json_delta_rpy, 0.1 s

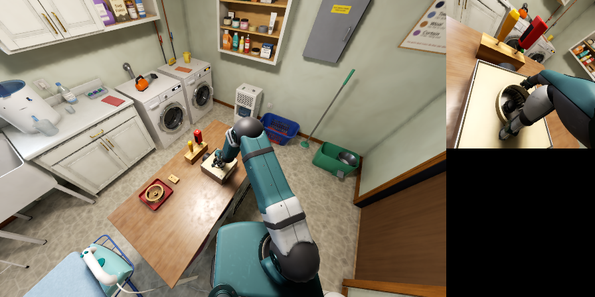R 589 239 101, 0 1 -100, 92 38 1, 96, tips 15 -11 123, 24 106 124, 6 107 126. Base. Camera 16 178 955, 63 4 -78, 6 -100 0

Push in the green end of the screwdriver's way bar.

{"arm": {"position": {"x": 0.1, "y": -0.4, "z": 0.9}}}
